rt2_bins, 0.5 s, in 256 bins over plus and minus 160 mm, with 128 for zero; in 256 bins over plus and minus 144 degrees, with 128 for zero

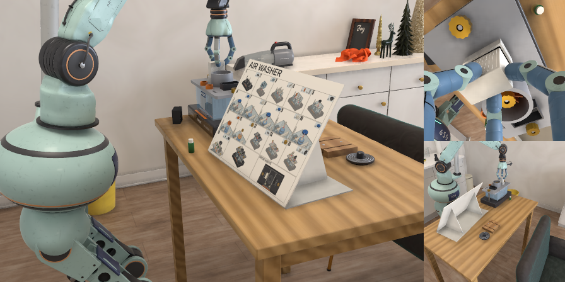R 480 259 215, -2 1 -100, 51 -86 -2, 29, tips 0 -23 146, 18 10 145, -20 11 146. Base. Camera -34 -1283 496, 28 90 -34, 95 -31 -4

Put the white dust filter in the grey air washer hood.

0 128 128 119 128 128 128 230 128 128 128 128 129 129 128 128 128 128 128 128
